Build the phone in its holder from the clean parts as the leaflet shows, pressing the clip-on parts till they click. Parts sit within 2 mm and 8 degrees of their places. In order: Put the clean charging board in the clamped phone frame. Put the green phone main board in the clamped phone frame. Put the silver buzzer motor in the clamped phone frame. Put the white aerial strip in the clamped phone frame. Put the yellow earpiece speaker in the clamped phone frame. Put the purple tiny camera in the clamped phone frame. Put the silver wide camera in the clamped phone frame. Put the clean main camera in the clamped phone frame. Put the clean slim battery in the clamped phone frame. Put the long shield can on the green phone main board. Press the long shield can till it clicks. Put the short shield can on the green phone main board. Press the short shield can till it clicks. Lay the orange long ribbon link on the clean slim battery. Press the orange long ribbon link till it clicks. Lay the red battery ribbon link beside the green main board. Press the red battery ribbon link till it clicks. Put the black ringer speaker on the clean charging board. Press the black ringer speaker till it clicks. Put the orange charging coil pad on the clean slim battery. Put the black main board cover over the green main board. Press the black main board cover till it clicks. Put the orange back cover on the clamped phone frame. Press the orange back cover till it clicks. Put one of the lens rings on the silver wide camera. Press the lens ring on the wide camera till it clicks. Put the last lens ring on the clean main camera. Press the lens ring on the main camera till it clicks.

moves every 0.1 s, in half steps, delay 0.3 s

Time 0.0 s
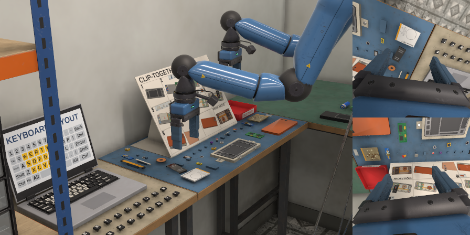C519 R552632704500600500449500414094e627597694 L508650610500600500449500414094e586603599

hold
R504498500501496503500 L507496503502504501500
R513496501500492504500 L516490509504508502500
R529494503500488511500 L534480518505512504500
R547490506502484516500 L555470529507516505500
R564488507503480519500 L573462539508520506500
R577486508505478519500 L583456545510524506500
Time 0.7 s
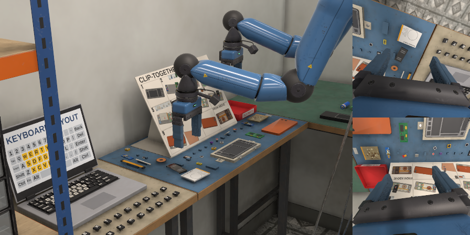C519 R554631704496600500454498411094e632599694 L511648612498600502444501417094e590605599

R585486509506476518500 L587456547512524507500
R587488510505476515500 L588460549512524507500
R587490510502474510500 L590464550512526507500
R586492507501474507500 L590466550511526509500
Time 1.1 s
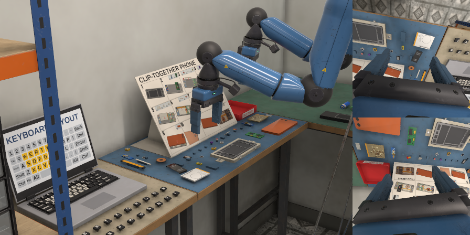C519 R570628706481598501470496405094e652607692 L528639621494599510431503428094e605608598

R586494507500476504500 L591470553512526507500
R588498508499476502500 L593474552511526505500
R581498508501478503500 L589476547509524504500
R569498505501480507500 L579480544509520504500
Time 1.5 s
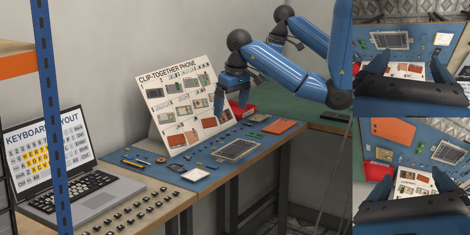C519 R590626708474597498489495401094e671610689 L548631633490597520418504443094e621610595

R550500504501484507500 L561486536509518504500
R532500502500486506500 L540492523507514503500
R514500502500490504500 L521496513506510502500
hold
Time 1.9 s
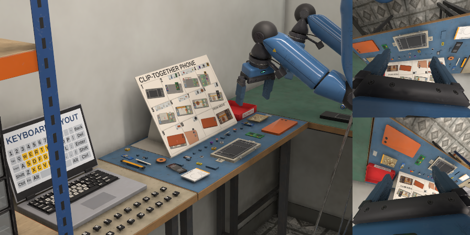C519 R605626710470595495505496400094e685609682 L566627642490596528410504457094e630609588

hold
hold
hold
B502504498
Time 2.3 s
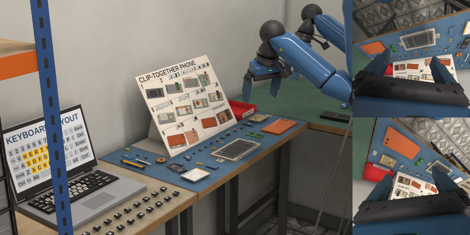C519 R607626710469595493509496401094e688608681 L568626643491595530408503461094e632608586

B508514493
B516527485
B523538479
B527546476
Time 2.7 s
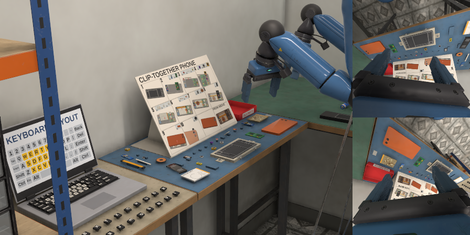C519 R606626709468595493508496400094e686608679 L567626643490595530408503462094e629608585

B529550474
B529548474
B526543476
B520534480
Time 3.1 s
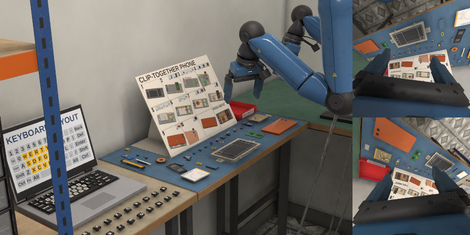C519 R591626702468595496501496400094e670608667 L547626639493595531405504468094e607608577

B513523486
B506510494
hold
hold
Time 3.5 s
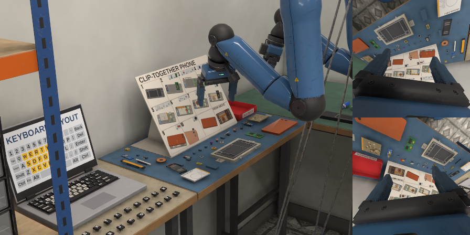C519 R579626698469595498495496400094e655608658 L531626638496595532403504474094e587608572

R506502500 L506500502 B500501500
R500514500e500514500 L500514500e500514500
R494530498e499532502 L494532498e500532500
R494544498e500542500 L493546497e501542498
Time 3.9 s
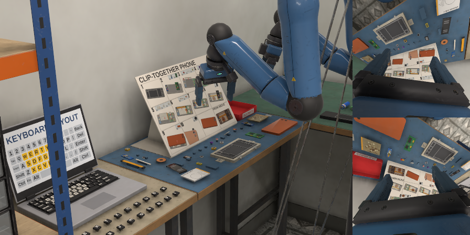C519 R580626698468595498495496400094e655608658 L532626638495595531403503474094e587608572

R498550499e503542499 L498550499e503542497
R504548502e503542499 L504546502e503542497
R506538502e499542502 L506538502e499542502
R502524501e494538504 L502524501e494538504
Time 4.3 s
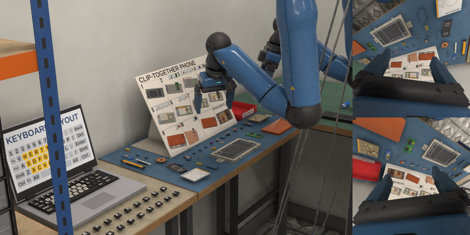C519 R578635697468595498495496400094e655616657 L530636637495595532403504474094e587616572

hold
hold
hold
hold
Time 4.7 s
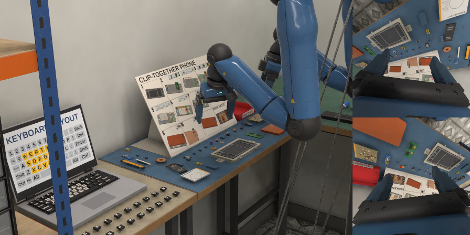C519 R579641698468595498495496400094e655624658 L531641638495595531403503474094e586624572

hold
R500512500500512496460 L491506501498508499460
R497526501499524491460 L476512501498518499460
R493548501499534487460 L454524502496524500460
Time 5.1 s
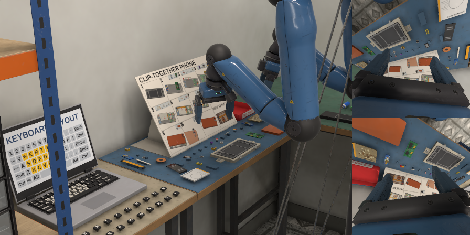C519 R579641698468595498495496400094e654623658 L531641638495595531403504474094e586623572

R489568500499540482500 L436534504491528501500
R484584498496544479460 L418542505490534502500
R482592497492544477472 L407546505488538502460
R486588496491542479500 L403548503488538504460
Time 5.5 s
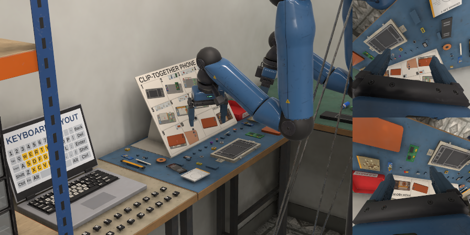C519 R578651698478598504471497404068e655623659 L522646638501596528400503491078e579624579

R489576495492538482500 L401550504488540504466
R495554496493526486500 L400548506487542505500
R499532497495514491500 L398542510486542507500
R501516498497506497500 L398534521487542510500
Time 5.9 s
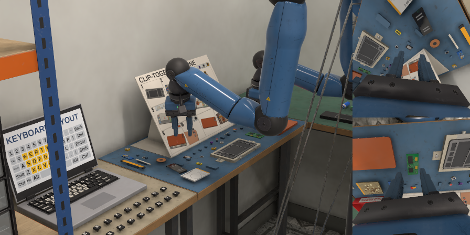C519 R574670697496600502442499419040e649624663 L501657639507598519402503521021e563624589

L399526534489542511500
L402516548490538509500
R502498501 L407510557490534509500
L420516553492530510500
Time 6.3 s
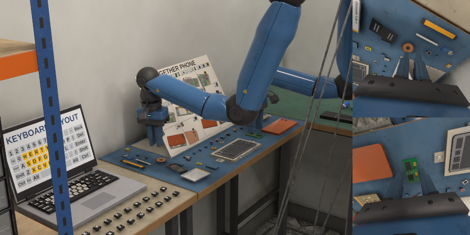C519 R574675696500600500437500423040e647624664 L478665643506600508414501551016e544617600

L434528544496526509500
L463532526497520507500
L487528510498512506500
L499516502
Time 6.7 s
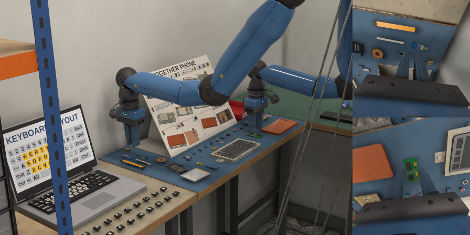C519 R574675697500600500437500423040e647624664 L462668653502600501426501568016e530608609

hold
hold
hold
hold
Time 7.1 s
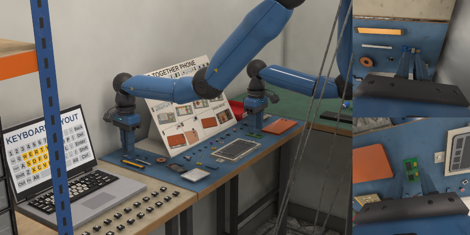C519 R574675697499600500437500423040e647624664 L459673655500600500432500573016e526604613

hold
L502500501
L501500503
hold
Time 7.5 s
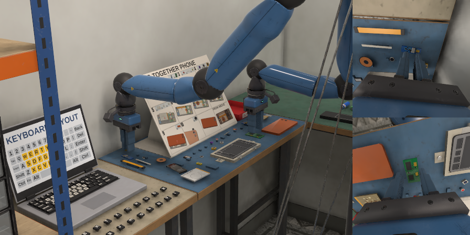C519 R574675697500600500437500423040e647624664 L459673655500600500432500573016e526604613

hold
hold
L498502499
L498504499
L496508498
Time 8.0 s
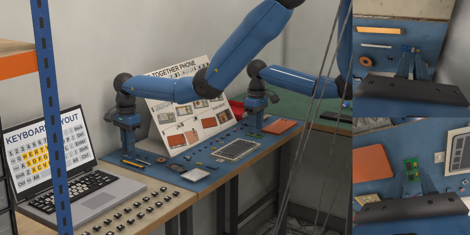C519 R574675697500600500437500423040e647624664 L459673656500600500432500573016e526604613

L496514498500498500500
L496516498
L499516497
L498512499
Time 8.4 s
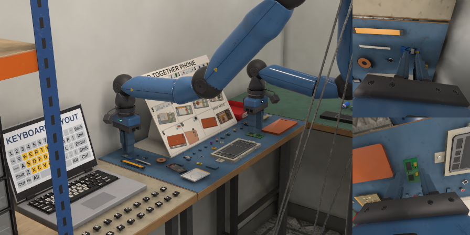C519 R574675697500600500437500423040e647624664 L458675656500600500432500573016e525604614

L500508500
hold
hold
hold
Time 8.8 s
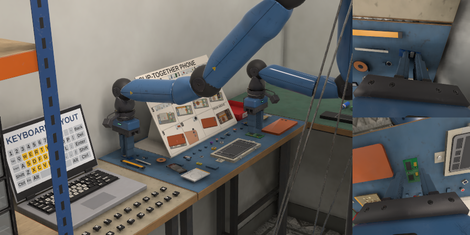C519 R574675697500600500437500423040e647624664 L458678655500600500431500572016e524602614

L500500500501500498492
hold
L500498500
hold
hold
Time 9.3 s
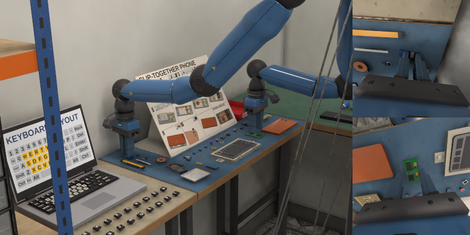C519 R574675697500600500437500423040e647624664 L458678655500600500431500572016e524602614

L500500500499500502497
hold
hold
hold
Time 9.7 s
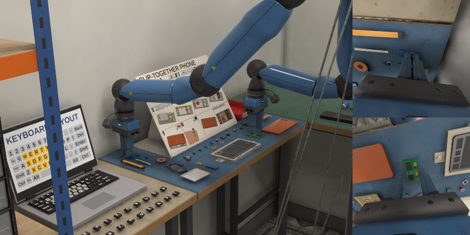C519 R574675697500600500437500423040e647624664 L458678655500600500431500572007e524602614

hold
L500492500
L500478500
L508462490
L523446477501498498500
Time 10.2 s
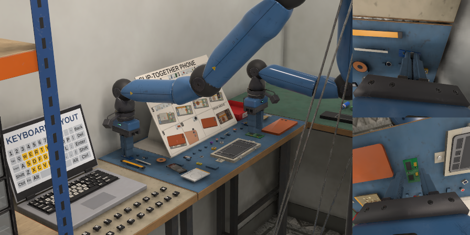C519 R574675697500600500437500423040e647624664 L458678655500600500431500572007e524603614

L543450455
L565472432500496500500
L586492429500496500500
L599500444500496500500
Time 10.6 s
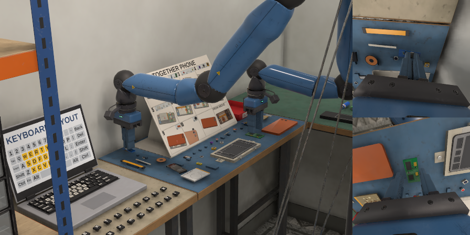C519 R574675697500600500437500423040e647624664 L462668650500600500430500572007e531609609

L611500468501496498500
L616502492499494497500
L618502508498494499500
L619502517498496499500
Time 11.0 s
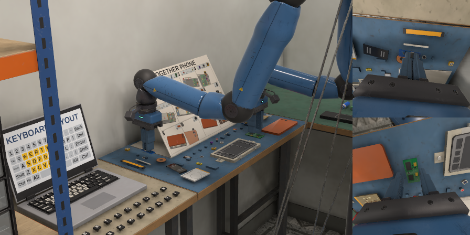C519 R574675696500600500437500423040e647624664 L483667638499600501428499569007e551620597

L618502518501496498500
L617502520501496498500
L617502520501496498500
L617502520501496498500
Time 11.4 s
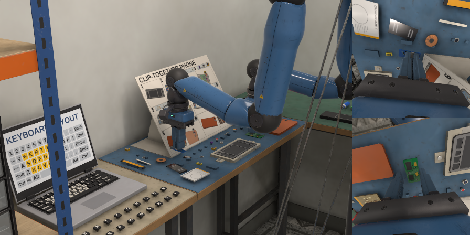C519 R574675697500600500437500423040e647624664 L509667641499600500425499567007e567624589

L611508520501496498500
L600518520500496500500
L573526513
L536532506499498497500
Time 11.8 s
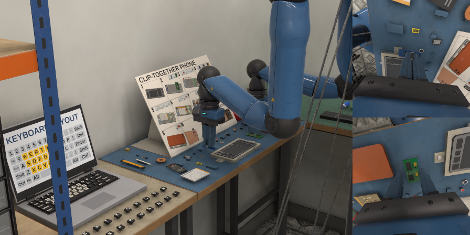C519 R574675697500600500437500423040e647624664 L534667646499600500423499564007e576624580

L512528503
L502516501
L500508500
L500504500
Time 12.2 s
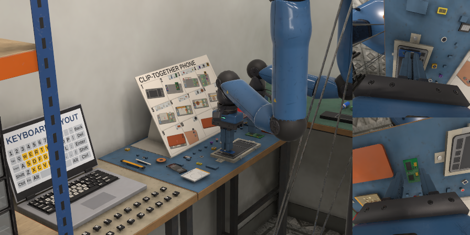C519 R574675697499600500437500423040e647624664 L543673648500600499422500563007e578624576

hold
L500502500
hold
L500500500
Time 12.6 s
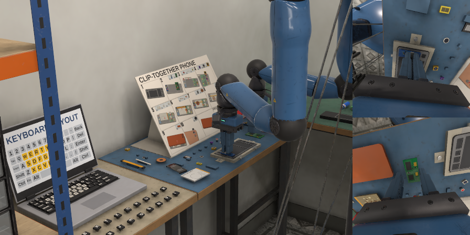C519 R574675697499600500437500423040e647624664 L543674648500600500422500563007e578624576

hold
hold
R498504499 L502500501
R496510498 L502502501500498500500
R496516500 L502504501
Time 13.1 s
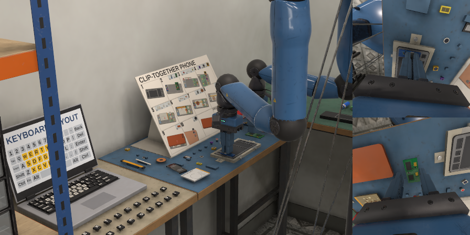C519 R574675697500600500437500423040e647624664 L543675648500600500422500563007e578624576

R497520501 L500504500
R498516499 L500504500
R500512500 L500504500
R500506500
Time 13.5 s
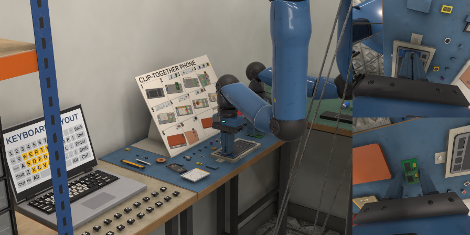C519 R573678697500600500437500423040e647624665 L544675648500600500422500562007e578624576

hold
hold
L499502502
L499500502502502501500
hold
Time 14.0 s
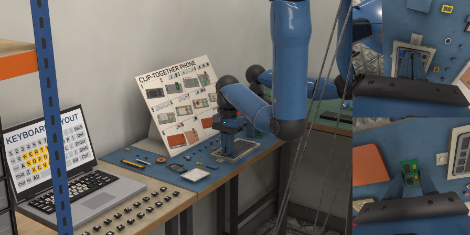C519 R573680697500600500437500423040e647624665 L544676648500600500422500562007e578624576

L498500499500502500500
L501500498
hold
L503500499
L502500501
